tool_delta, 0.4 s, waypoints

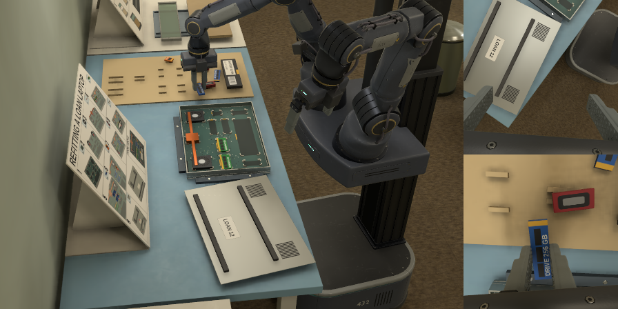R -96 1075 1796, -1 100 1, 96 1 26, 20. L 183 793 1188, -18 96 22, 78 0 63, 110. Base. Camera 1907, 1 60 80, 100 -1 0

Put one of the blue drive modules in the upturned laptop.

R363525499500499512481 L500500500500500500500 B500500500
